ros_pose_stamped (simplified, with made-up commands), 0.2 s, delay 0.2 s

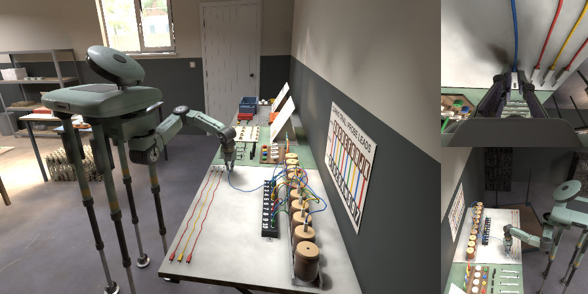R 503 341 853, -15 34 -93, -91 -41 0, 11. Base. Camera 1137 -781 1501, -49 79 -38, 86 51 -3
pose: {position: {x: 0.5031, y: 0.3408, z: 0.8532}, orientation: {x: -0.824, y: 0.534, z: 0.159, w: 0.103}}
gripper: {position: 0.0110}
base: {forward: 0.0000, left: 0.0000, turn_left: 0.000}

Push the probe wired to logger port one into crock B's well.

pose: {position: {x: 0.5308, y: 0.3533, z: 0.9093}, orientation: {x: -0.888, y: 0.450, z: 0.080, w: 0.041}}
gripper: {position: 0.0000}
